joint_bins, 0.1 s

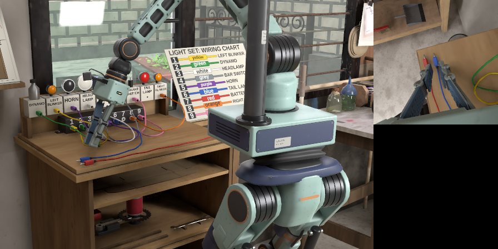R joints -6 46 51 117 -46 19 -16, 303 431 79, -6 42 -91, 99 17 1, 19. Torso joints 361. Camera -1146 883 530, 85 -45 -26, -46 -89 1

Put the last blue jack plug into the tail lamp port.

123 130 122 127 126 124 130 35 128
